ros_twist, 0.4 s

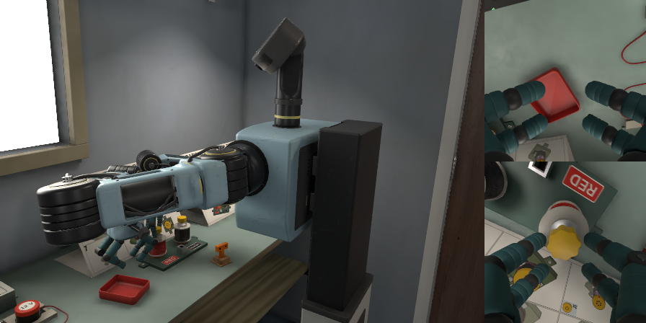R 504 12 103, 0 0 -100, -48 88 0, 36, tips 19 -26 131, 19 26 131, -19 26 131, -19 -26 131. L 351 242 131, 0 0 -100, 23 97 0, 32, tips 19 24 109, 19 -24 109, -19 -24 110, -19 24 109. Base. Camera -341 834 622, 51 -82 -24, -85 -53 3

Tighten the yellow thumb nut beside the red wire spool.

right_twist: {linear: {x: -0.038, y: 0.013, z: -0.001}, angular: {x: 0.02, y: 0.00, z: 2.20}}
right_gripper: {position: 0.036}
right_thumb: {thumb_x: 0.000, thumb_y: 0.000, thumb_z: 0.000}
right_index: {index_x: 0.000, index_y: 0.000, index_z: 0.000}
right_middle: {middle_x: 0.000, middle_y: 0.000, middle_z: 0.000}
right_ring: {ring_x: 0.000, ring_y: 0.000, ring_z: 0.000}
left_twist: {linear: {x: 0.000, y: 0.000, z: 0.000}, angular: {x: 0.00, y: 0.00, z: 0.00}}
left_gripper: {position: 0.032}
left_thumb: {thumb_x: 0.000, thumb_y: 0.000, thumb_z: 0.000}
left_index: {index_x: 0.000, index_y: 0.000, index_z: 0.000}
left_middle: {middle_x: 0.000, middle_y: 0.000, middle_z: 0.000}
left_ring: {ring_x: 0.000, ring_y: 0.000, ring_z: 0.000}
cmd_vel: {linear: {x: 0.000, y: 0.000}, angular: {z: 0.000}}
